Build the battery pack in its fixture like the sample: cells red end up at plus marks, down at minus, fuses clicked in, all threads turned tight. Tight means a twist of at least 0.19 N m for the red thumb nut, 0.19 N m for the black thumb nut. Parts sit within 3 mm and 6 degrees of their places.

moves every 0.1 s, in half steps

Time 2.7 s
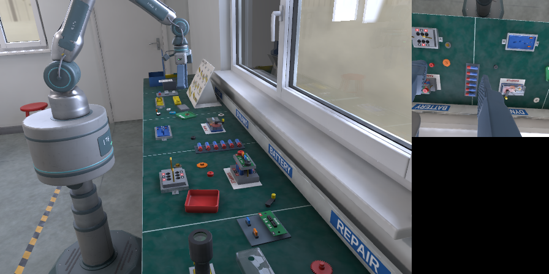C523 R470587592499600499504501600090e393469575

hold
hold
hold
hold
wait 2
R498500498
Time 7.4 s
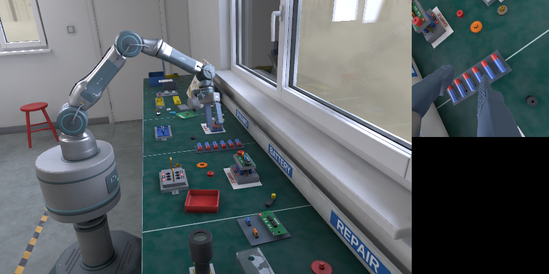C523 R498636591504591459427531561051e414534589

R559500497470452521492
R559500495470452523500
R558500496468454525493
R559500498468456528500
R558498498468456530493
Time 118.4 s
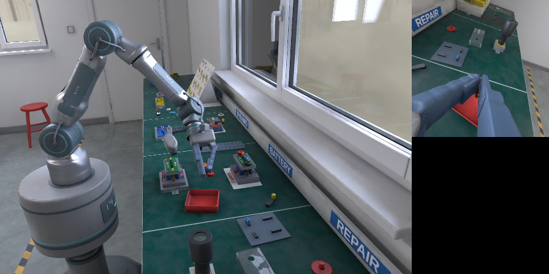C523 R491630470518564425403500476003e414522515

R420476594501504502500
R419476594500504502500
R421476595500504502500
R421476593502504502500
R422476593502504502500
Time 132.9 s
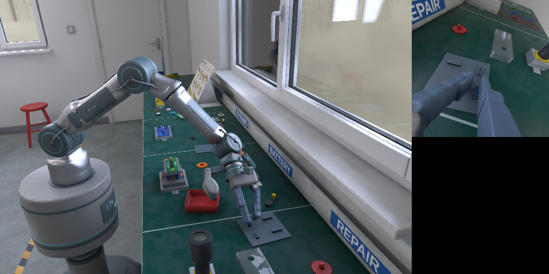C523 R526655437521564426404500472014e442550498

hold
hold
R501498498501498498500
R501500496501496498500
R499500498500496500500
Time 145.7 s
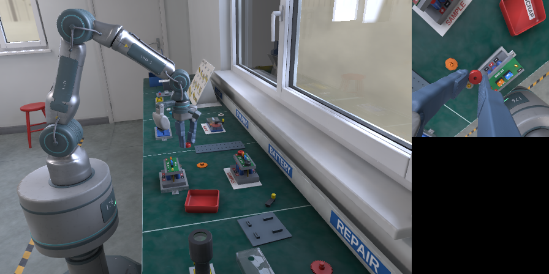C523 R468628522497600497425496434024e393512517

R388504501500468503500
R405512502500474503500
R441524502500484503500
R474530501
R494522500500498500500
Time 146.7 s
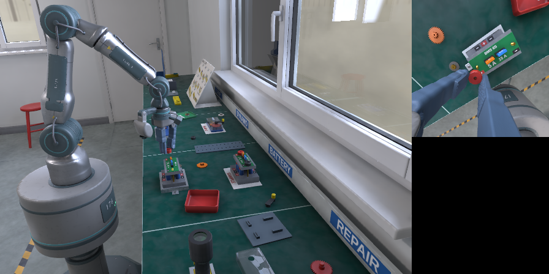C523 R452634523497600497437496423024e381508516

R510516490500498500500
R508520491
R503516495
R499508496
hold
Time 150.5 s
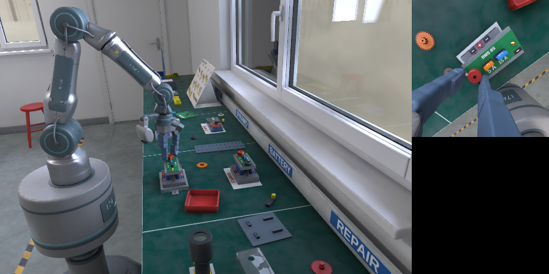C523 R453640521494600493437491422031e388510517

R501498490500434500500
R502498499499484498500
R499498510500546500500
R497498515500596500500
R498498518502618499494
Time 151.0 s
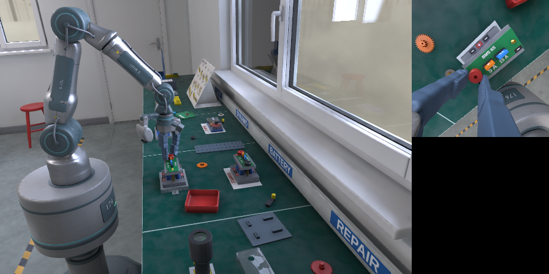C523 R453640522493600495420491441024e388510517

R501498517501622499500
R505496516503622499500
R509496513502622501500
R511496511502622500500
R511496508502614500510
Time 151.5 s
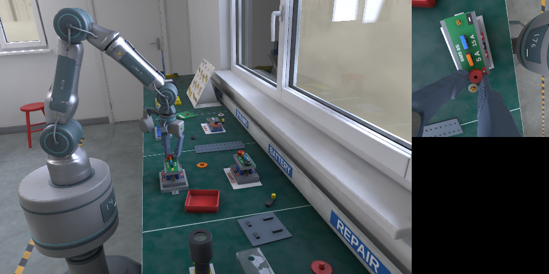C523 R455640526492600504411491546024e391511517

R506496504502572499507
R501496502502528499500
hold
R497498500500492500500
R489498496500450500500
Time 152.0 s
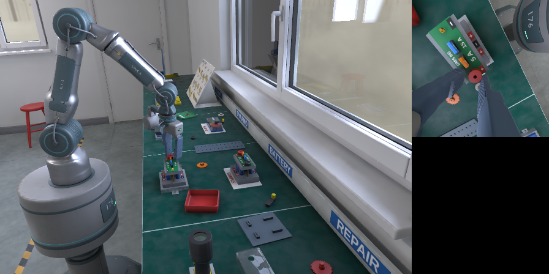C523 R456640526493600505420491560031e390511516

R482498494500404500500
R481498488497382499500
R486498486497378499500
R490498483498378500500
R494498481498378500500
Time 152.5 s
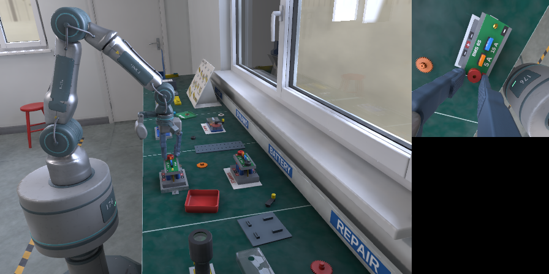C523 R452640523492600497409491459031e389510517

R498498480498378499500
R501498482498386499489
R503498489500428500500
R502498499500482500500
R499498510500546500500
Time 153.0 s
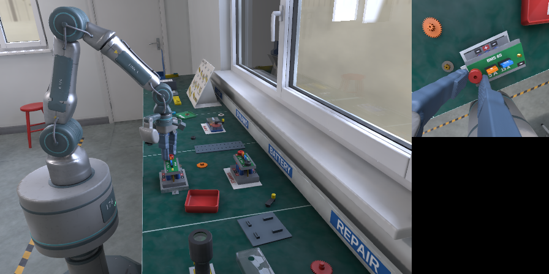C523 R453640520495600493448491415025e387510517

R495498516500594500500
R499498518500618500500
R502498518503622500494
R505498516503622499500
R508498515502622499500
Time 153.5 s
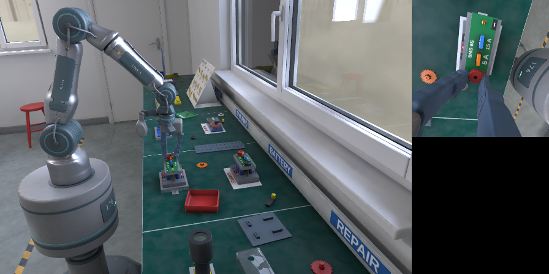C523 R454640525491600500400491504025e390511517

R511498511502622500500
R513498508502614500510
R507498506502572499506
R501498502502528499500
hold
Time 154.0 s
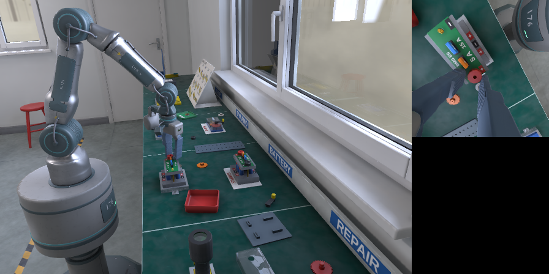C523 R456640526493600506424491564031e391511516

R497498500500490500500
R490498498499448498500
R482498494499404498500
R481496488500382500500
R486498484498380501500
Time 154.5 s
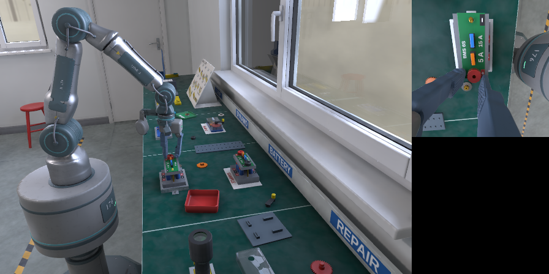C523 R453640525492600502401491512031e390511517

R489498481498378500500
R494498481498378500500
R498498480498378499500
R501498482498386499500
R501498490500428500500
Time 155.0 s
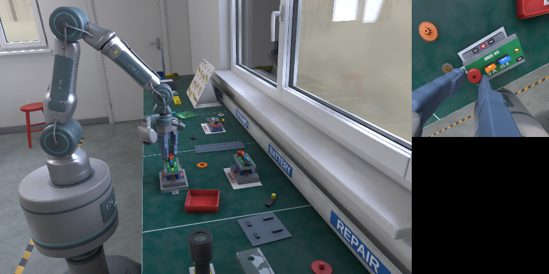C523 R453640520495600493450491414031e387510517

R499498496500474500500
R499498498
hold
R498496501499500498489
R499498503
R500498504500508500500
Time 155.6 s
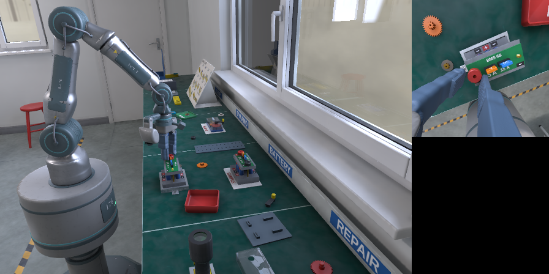C523 R453640520496600492454491412031e387510517

R500498509501550502500
R499498514502594499500
R497498517502618499500
R501498517501622499494
R505498515502622501500
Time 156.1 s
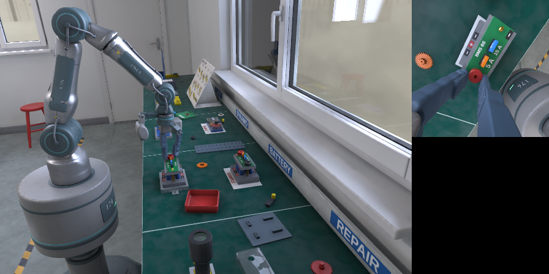C523 R453640524492600497405491471025e389511517

R509498513502622501500
R511498511502622500500
R511498508502614500510
R506498504502572499506
R499498503502528499500
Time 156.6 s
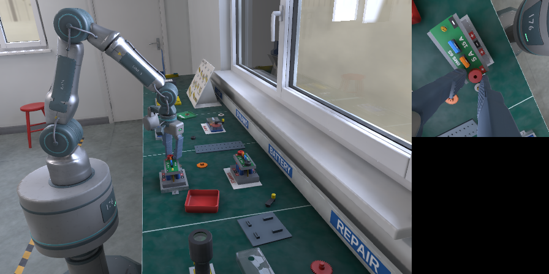C523 R456640526493600505422491562035e391511517

hold
R497498500500492500500
R489498496500450500500
R484498493499404498500
R481496488499382498500
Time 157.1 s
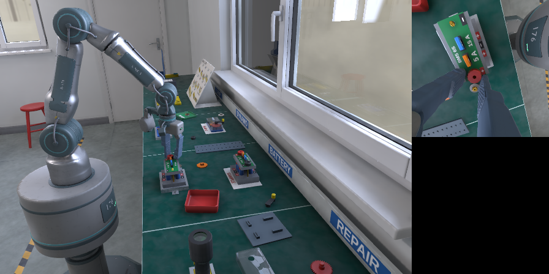C523 R454640526492600503406492534031e390511517

R484498487498378501500
R490498483498378500500
R496498480498378500500
R499498479498378499500
R501498482498386499489
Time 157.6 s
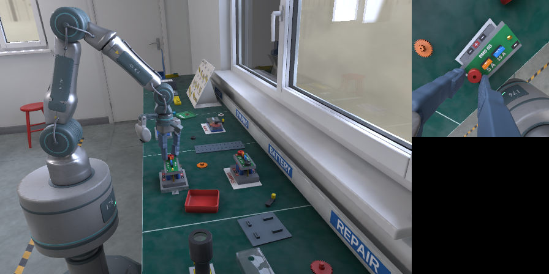C523 R453640522493600495421492440031e388510517

R503498491500428500500
R500498500500482500500
R498498508500546500500
R497498515500594500500
R499498518500618500494
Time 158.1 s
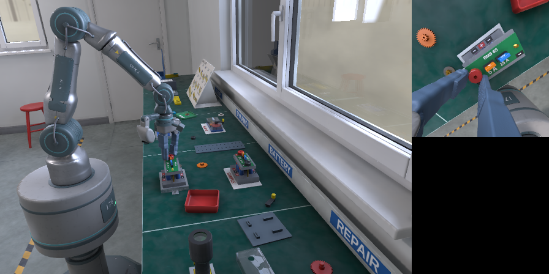C523 R453640522493600494427491433025e388510517

R502498518501622499500
R505498516503622499500
R508498515502622501500
R511498511502622500500
R513498508502614500510
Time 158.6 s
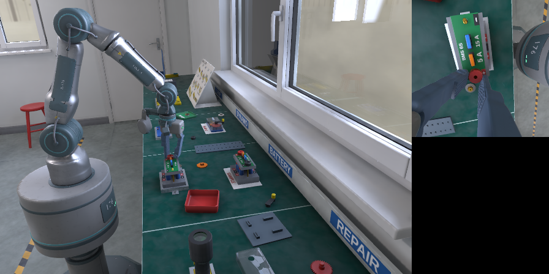C523 R455640526492600503407491536025e391511517

R506498504502572499506
R501498502502528499500
hold
R497498500500490500500
R489498496500450500500
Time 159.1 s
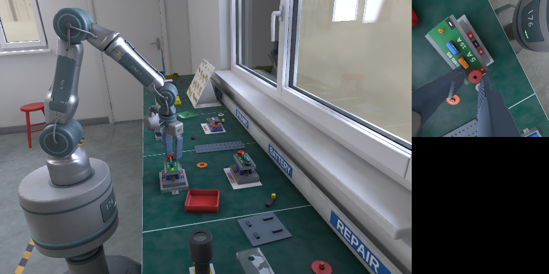C523 R456640526493600506422491562031e391511516

R482496494499406498500
R482496490497382499500
R484498487498378501500
R489500481498378500500
R494498479498378500500
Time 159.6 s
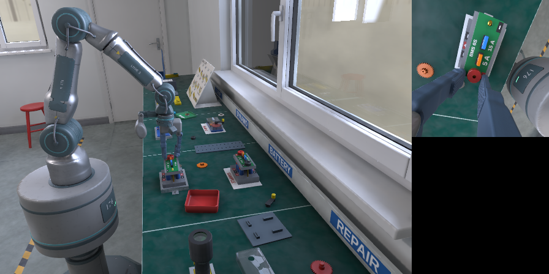C523 R453640523492600498405491469031e389510517

R498496480498378499500
R501498482500386500489
R503498491500428500500
R503498500499480498500
R499498510500546500500
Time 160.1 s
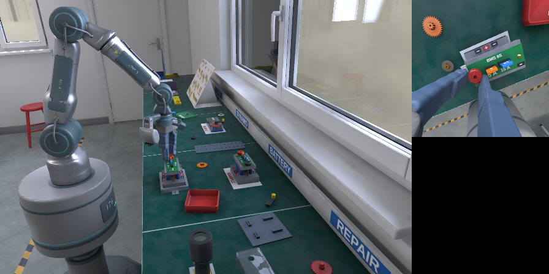C523 R453640520496600493452491413025e387510517

R497498515500594500500
R499498518502618499500
R501498517501622499494
R504498516503622499500
R509498513502622501500
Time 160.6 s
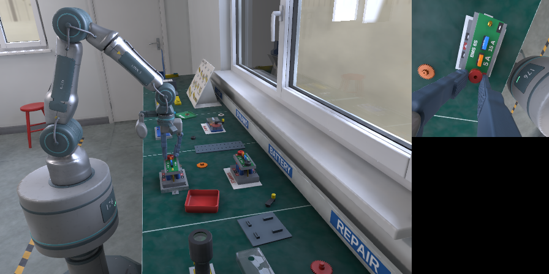C523 R454640525491600499401491492025e390511517

R511498511502622500500
R513498508502614500510
R509498505502572499506
R501498502502528499500
hold
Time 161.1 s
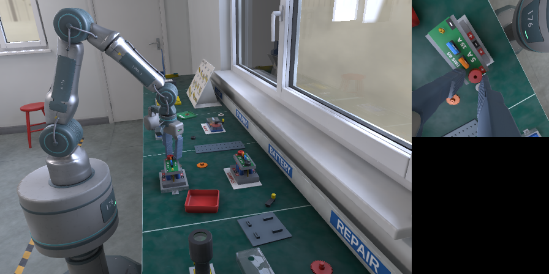C523 R456640526493600505424491564031e391511517

R494498500500492500500
R490498498500450500500
R482498494500404500500
R481498488500382500500
R484496485497378499500
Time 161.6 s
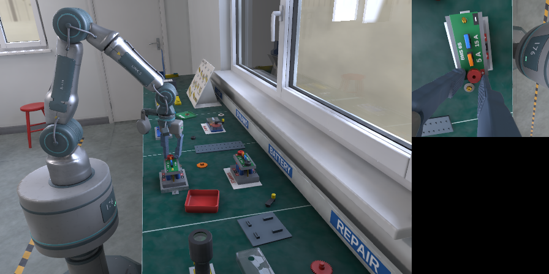C523 R453640525491600502401491513031e390511517

R492498483498378498500
R496498482498378500500
R498498480497378501500
R500498481498386499500
R501498487500428500500
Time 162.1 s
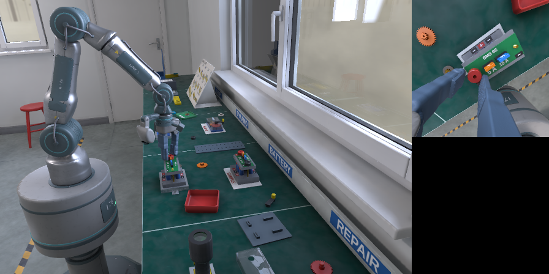C523 R453640521495600493443491418031e387510517

R501498494500472500500
R500498500
hold
hold
hold
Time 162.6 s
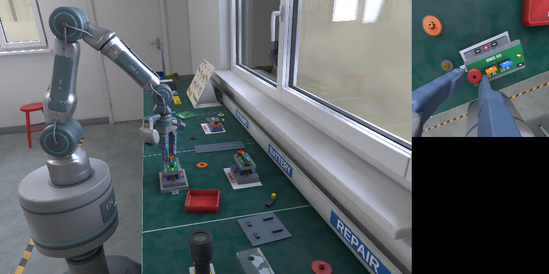C523 R453640520496600493454491412031e387510517

R498498501500502500489
R500498504500510500500
R498498510500550500500
R497496515500594500500
R499496518502616499500
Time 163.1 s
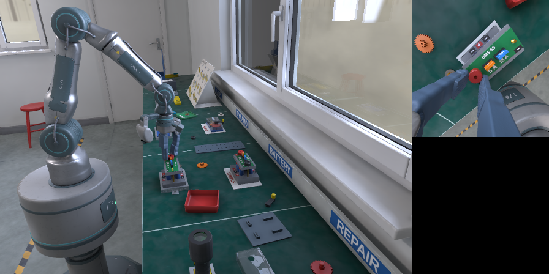C523 R453641522493600494420491441024e389510517

R501496517501622499494
R504496516503622499500
R509498513502622501500
R511498511502622500500
R513496508502614500510
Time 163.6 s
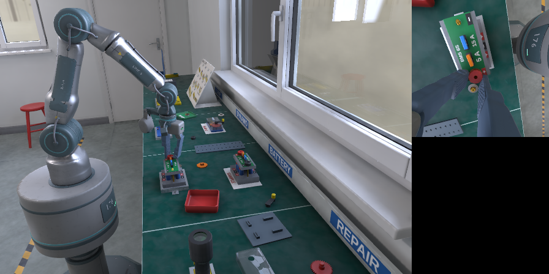C523 R455641526492600504412491546024e391511517

R506496504502572499507
R499496503500528500500
hold
R497498500500490500500
R490498495500448500500
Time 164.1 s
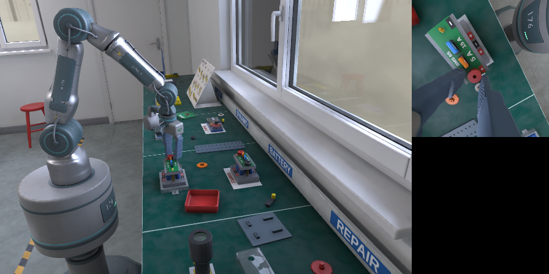C523 R456640526493600505420491559031e391511517

R484498493500406500500
R482498490499382498500
R484498487499378498500
R489498481500378500500
R494498479498378500500
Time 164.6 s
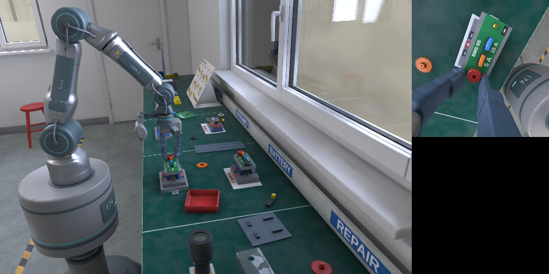C523 R453640523492600497409492459031e389510517

R498498480498378499500
R500498484498386499489
R503498491499428499500
R502498499500482500500
R498498508500546500500
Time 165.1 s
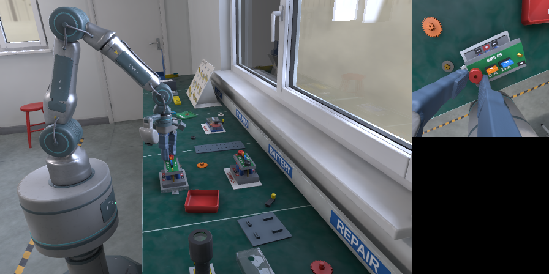C523 R453640521495600493449492415025e387510517

R497498515500594500500
R500498517500618500500
R502498518503622500494
R505498515503622499500
R509498513502622501500
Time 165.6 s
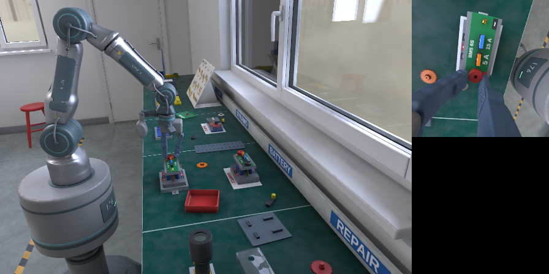C523 R454640525491600500400491504024e390511517

R511498511502622500500
R511498508502614500510
R506498504502572499507
R499498503500528500500
hold
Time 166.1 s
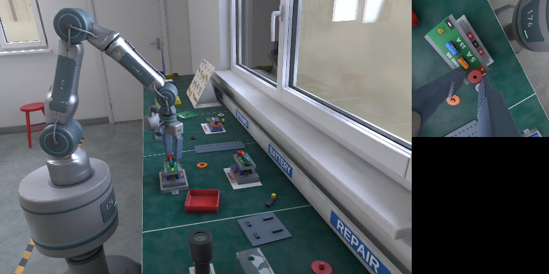C523 R456641527493600505424491564031e391511517

R497498500500492500500
R490498495500450500500
R484498493500404500500
R482496490500382500500
R484498487500378500500
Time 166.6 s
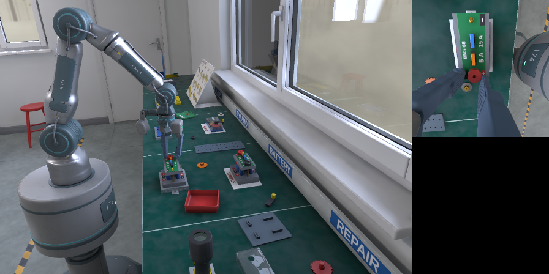C523 R453640525491600500400491502031e390511517

R489498481500378498500
R494498479498378498500
R498498480498378499500
R501498482497386501489
R503498491497428500500
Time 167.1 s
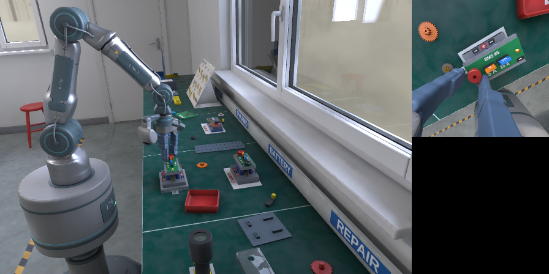C523 R453641520495600493450491414030e388510517

R502498499500480500500
R498498508500546500500
R497498515502596499500
R498498518502618499493
R502498518500622500504
